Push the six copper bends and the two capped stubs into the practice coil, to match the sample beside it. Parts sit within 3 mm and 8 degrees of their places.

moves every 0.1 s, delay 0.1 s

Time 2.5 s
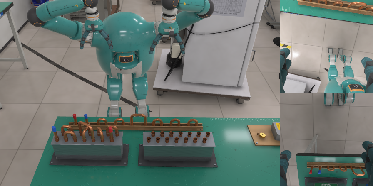C537 R441657560500600499600500504126t500425646i512574647m488574647e372622573 L527650534499600500400499494126t500575645i512426647m488426647e577619584

hold
R500497500e501502495 L500497500e501502497
R500490501e503504488 L500490501e502502493
R500483501499500500500e505501485 L500481501499500500500e502497491
R500476501e506495486 L500474501e500491492
R500470501499500500500e508490489 L500470502499500500500e497487493
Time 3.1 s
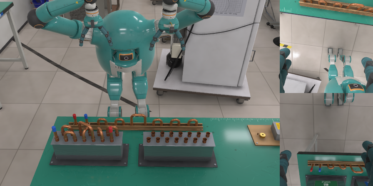C537 R441650560500600498600500504126t500425646i512574647m488574647e373622567 L527642535499600499400499495126t500575645i512426647m488426647e578618581

R500473501e507488493 L500473501e496486495
R500478501e505487496 L500478501e497484498
R500479501e504486498 L500478501e497479503
R500480500e503485500 L500479500e497478504
R500481499e502484502 L500481499e496479503
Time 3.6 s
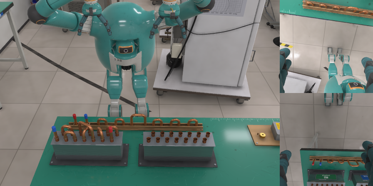C537 R441637561500600498600500504126t500425646i512574647m488574647e376616565 L527630535499600498400499494126t500575645i512426647m488426647e576610580

R500484498e500483506 L500485498e497481503
R500493497501500500500e498487506 L500495497501500500500e498487503
R500501497502500500500 L500503497
R500503498 L500505497501500500500
L500500499
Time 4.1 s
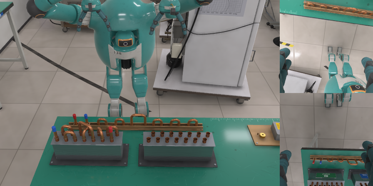C537 R441633560500600500600500504126t500425646i512574647m488574647e376610567 L527626534499600500400499494126t500575645i512426647m488426647e575602582

hold
hold
B502499500
B509497498
B520493496
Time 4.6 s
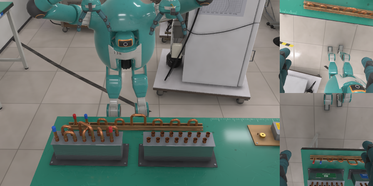C537 R441633560500600500600500504126t500425646i512574647m488574647e376610567 L527626534499600500400499495126t500575645i512426647m488426647e575602581

B532489494
B542485492
B550482491
B556479490
B560478489
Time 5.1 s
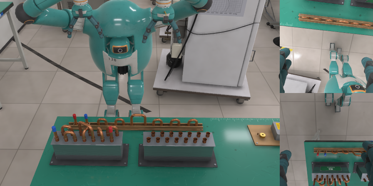C537 R432633539500600500600500501126t500425646i512574647m488574647e368610551 L518626511499600500400499497126t500575645i512426647m488426647e568602561

B561478488
B559478489
B555480490
B549482491
B540486492
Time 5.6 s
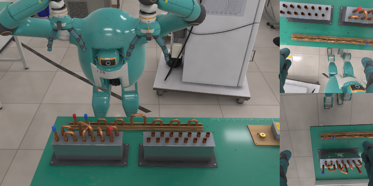C537 R417633508500600500600500497126t500425646i512574647m488574647e354610523 L501626477499600500400499501126t500575645i512426647m488426647e554602525

B530489494
B519493496
hold
R501499503
hold
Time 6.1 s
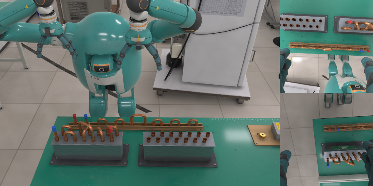C537 R412633498500600500600500496126t500425646i512574647m488574647e347610511 L495626465499600500400499503126t500575645i512426647m488426647e547602508

hold
hold
hold
hold
hold
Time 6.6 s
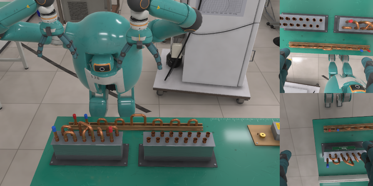C537 R412633498500600500600500496126t500425646i512574647m488574647e347610511 L495626465499600500400499503126t500575645i512426647m488426647e547602509

hold
hold
R488500501e488496512 L509510503500504500500t500496500i500504500m500504500e512501508
R475500502e476492525 L519522508500508500500t500488500i500512500m500512500e523500517
R464499503e469490536 L527531512500513500500t500488500i500512500m500512500e531505522
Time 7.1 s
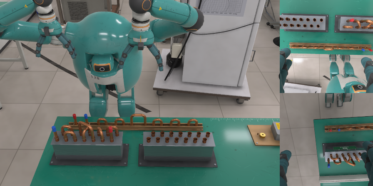C537 R409633498500600500600500496126t500425646i512574647m488574647e346609513 L498629466499600500400499507126t500573646i512428647m488428647e549602510

R459499504e468491541 L530535514500517500500t500490500i500511500m500511500e534514522
R456500503e470498539 L533539513501520500500t500493500i500511500m500511500e534520521
R456500503e474505533 L533539513501523500500t500494500i500511500m500511500
R456500503e476510530 L533539513500525500500t500494500i500511500m500511500
R456500503e479510529 L533538514500526500500t500494500i500511500m500511500
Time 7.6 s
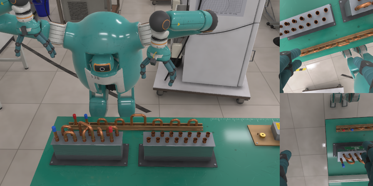C537 R384633500500600500600500496126t500425646i512574647m488574647e327608536 L517651474499600500411499546091t500557646i512449647m488449647e569612525

R456500503e482507531 L533538514501527500500t500493500i500511500m500511500
R458499503e486500535 L533537513500528500500t500492500i500511500m500511500
R463500502e490499531 L533539513500528500500t500491500i500512500m500512500
R472500502e493500523 L533538514500528500500t500491500i500512500m500512500
R484500501e496501512 L533539513500528500500t500491500i500512500m500512500
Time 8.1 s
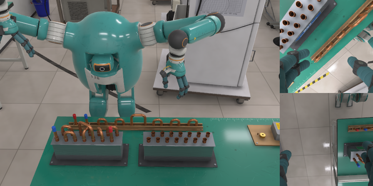C537 R363633502500600500600500496126t500425646i512574647m488574647e320610552 L535672481499600500445500583064t500546646i512465647m488465647e581620540

Re499499504 L532539512500527500500t500492500i500512500m500512500
L531540513501525500500t500489500i500513500m500513500
L530540512500524500500t500488500i500506500m500506500
L529541512500522500500t500488500i500506500m500506500
L527541511500519500500t500487499
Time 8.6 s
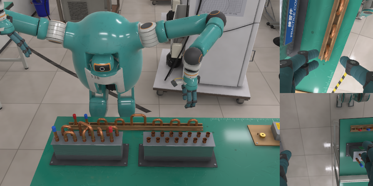C537 R362633502500600500600500496126t500425646i512574647m488574647e320610553 L552693487500600500487500599035t500530646i512479647m488479647e585623554

L521536509500515500500t500496499i500505499m500505499
L514529505499510500500t500488495i500511496m500511496
L506517502t500498499i500502499m500502499
L502505501500501500500t500490497i500506498m500506498
Lt500502502i500495502m500495502
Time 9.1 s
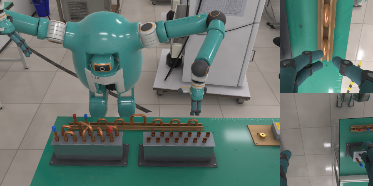C537 R362633502500600500600500496126t500425646i512574647m488574647e320610553 L558706490500600500503500600016t500520643i512486645m488486645e586624556

Lt500499500i500499500m500499500
L500502499t500503503i500495502m500495502
L501513498
L502524497500500499500t500501501i500497501m500497501
L502529497
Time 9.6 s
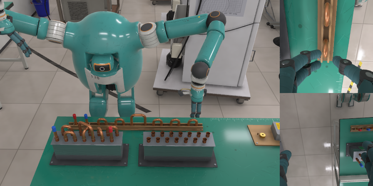C537 R362633502500600500600500496126t500425646i512574647m488574647e320610553 L559711489500600500503500600021t500520646i512482647m488482647e586625554

L501526498
L501516500
hold
hold
Lt500496500i500504500m500504500
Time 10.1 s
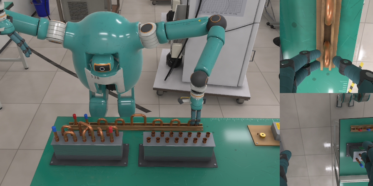C537 R362633502500600500600500496126t500425646i512574647m488574647e320610553 L559719489500600500503500600021t500520645i512481647m488481647e586626551

Li500505500m500505500
Lt500496500i500505500m500505500
Lt500496500i500505500m500505500
Lt500496500i500505500m500505500
Lt500496500i500505500m500505500
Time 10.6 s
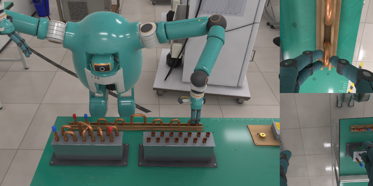C537 R362633502500600500600500496126t500425646i512574647m488574647e320610553 L559719489500600500503500600011t500515645i512487647m488487647e586626551

Lt500499499i500501499m500501499
Lt500495498i500504498m500504498
Lt500491496i500507497m500506497
Lt500489496i500508497m500508497
hold
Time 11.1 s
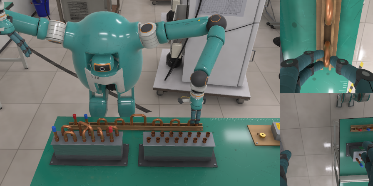C537 R362633502500600500600500496126t500425646i512574647m488574647e320610553 L559719489500600500503500600008t500514645i512488647m488488647e586626551

Lt500490496i500509497m500509497
hold
hold
L500486499
L499469499500501500500
L499453495499508500500
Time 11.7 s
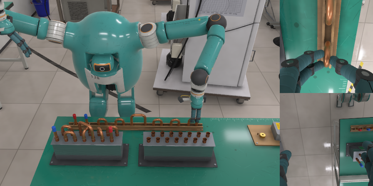C537 R362633502500600500600500496126t500425646i512574647m488574647e320610553 L559712489500600500504500600008t500513645i512489647m488489647e586625553

L498444489499516500500
L496444480499524500500
L494449470499529501500
L493457459499533501500
L491464451499535501500
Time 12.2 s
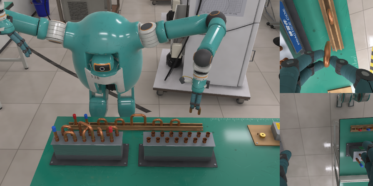C537 R362633502500600500600500496126t500425646i512574647m488574647e320610553 L556684476498600497547503588008t500513645i512489647m488489647e584623548

L489473445499535501500e483500450
L489482443498533501500e479501448
L490496448498527500500e478503455
L492510458499519500500
L496521474499511500500
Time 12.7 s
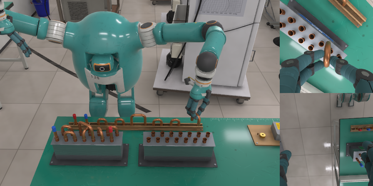C537 R362633502500600500600500496126t500425646i512574647m488574647e320610553 L551678448495600497585506552008t500513645i512489647m488489647e573625523

L499524488499506500500
R500500501 L500517497
hold
hold
hold
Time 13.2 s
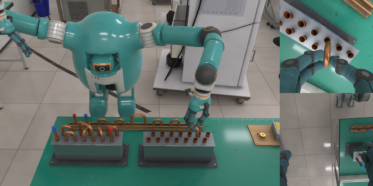C537 R362633502500600500600500496126t500425646i512574647m488574647e320610553 L550685445495600497588506547008t500513645i512489647m488489647e572627520

L499503500500499500500
L497507501500498500500
L497510501500498500500
L499511500
L500511500
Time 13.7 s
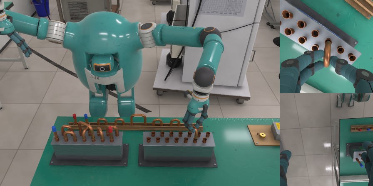C537 R362633502500600500600500496126t500425646i512574647m488574647e320610553 L549689445495600497587506549008t500513645i512489647m488489647e573629520

L500510500
L500507500
L500505500
hold
hold
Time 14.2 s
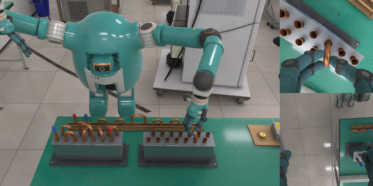C537 R362633502500600500600500496126t500425646i512574647m488574647e320610553 L549692445495600497587506549007t500513645i512489647m488489647e573630520

hold
Lt500495498i500504498m500504498
Lt500501500i500501500m500501500
Lt500502500i500498500m500498500
Lt500503500i500497500m500497500
Lt500503500i500496500m500496500
Lt500505500i500494500m500494500
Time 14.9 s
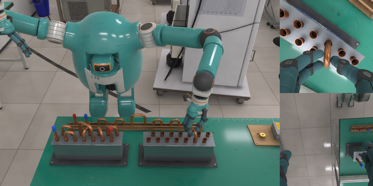C537 R362633502500600500600500496126t500425646i512574647m488574647e320610553 L549692445495600497587506549014t500517645i512486647m488486647e573630520

Lt500503500
hold
hold
hold
L500492500
L500478501
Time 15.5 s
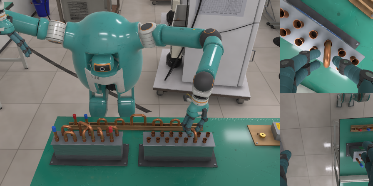C537 R362633502500600500600500496126t500425646i512574647m488574647e320610553 L549692445495600497587506549021t500520645i512481647m488481647e573629520

L499466504500496500500
L497461510500490500500
L494470520501485499500
L493488530501482499500e510489522
L491510538501478499500
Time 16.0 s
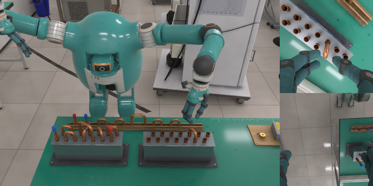C537 R362633502500600500600500496126t500425646i512574647m488574647e320610553 L548677450496600496580505560021t500520645i512481647m488481647e574625523

L490528543501471499500
L489540546502466499500
L489544545502465500500
L489545543502466500500
L489546542502469500500
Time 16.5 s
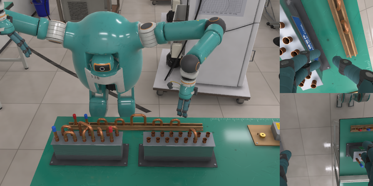C537 R362633502500600500600500496126t500425646i512574647m488574647e320610553 L542694475500600498532502595021t500520645i512481647m488481647e582625540

L491542537502477500500
L493534526501487501500
L496522515500494501500
L498510506
L500502502501499500500
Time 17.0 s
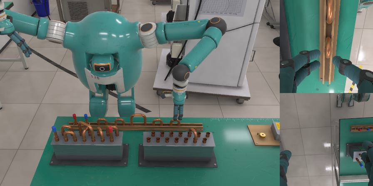C537 R362633502500600500600500496126t500425646i512574647m488574647e320610553 L539711489500600500503500600021t500520645i512481647m488481647e584627544

L500500500
L500500499500500500500
L499505499
L498513500
L498517501
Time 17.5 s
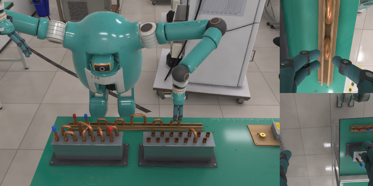C537 R362633502500600500600500496126t500425646i512574647m488574647e320610553 L538713489500600500503500600021t500520645i512481647m488481647e584628542

L499514501
L499509500
hold
L500501500
hold
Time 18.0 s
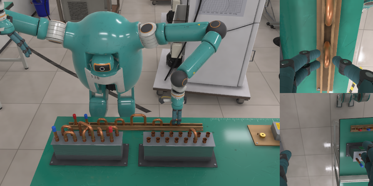C537 R362633502500600500600500496126t500425646i512574647m488574647e320610553 L538719490500600500503500600021t500520645i512481647m488481647e584629541

Lt500495500i500506500m500506500
hold
Li500506499
Lt500495500i500506499m500506499
Lt500495500i500506500m500506500
Lt500501500i500501500m500503500
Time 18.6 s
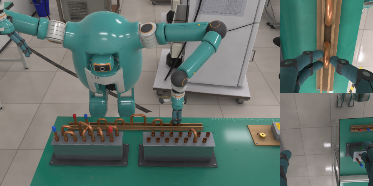C537 R362633502500600500600500496126t500425646i512574647m488574647e320610553 L538719490500600500503500600010t500515646i512487647m488487647e584629541

Lt500496498i500503498m500503498
Lt500492496i500505497m500506497
Lt500488495i500507497m500507497
Lm500507497
Li500508497m500508497
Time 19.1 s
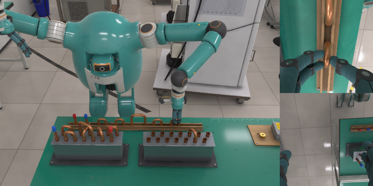C537 R362633502500600500600500496126t500425646i512574647m488574647e320610553 L538719490500600500503500600008t500513645i512488646m488489647e584629541

hold
hold
L500484500
L501467498
L505452491499500500500
L511445483
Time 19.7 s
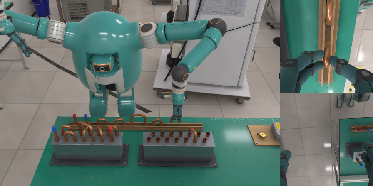C537 R362633502500600500600500496126t500425646i512574647m488574647e320610553 L539706488500600499503501600008t500513645i512488646m488489647e584626544

L517446470498500500500
L523455459498500500500
L527465451498500500500e492496479
L530473447498500500500e489497472
L532482445498500499500e487500468
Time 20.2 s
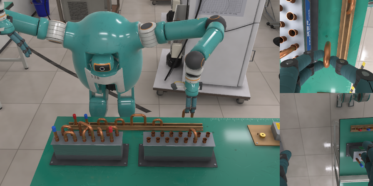C537 R362633502500600500600500496126t500425646i512574647m488574647e320610553 L549685469499600496503504600008t500513645i512488646m488489647e582624541

L530492449498500499500
L521505463
L512517480
L506514492
L502505498
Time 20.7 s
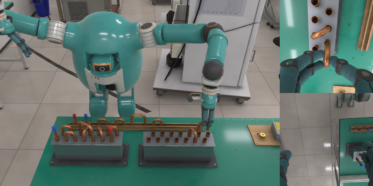C537 R362633502500600500600500496126t500425646i512574647m488574647e320610553 L561686449500600495503505600008t500513645i512488646m488489647e576626526

hold
hold
L501503500499500500500
L501506501499499500500
L501508501
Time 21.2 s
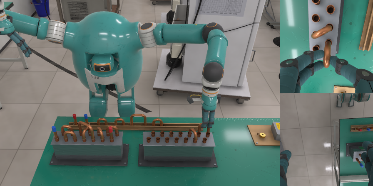C537 R362633502500600500600500496126t500425646i512574647m488574647e320610553 L561687449500600493502507600008t500513645i512488646m488489647e577626527

L500509500
L500509500
L500509500
L500507500
L500505500
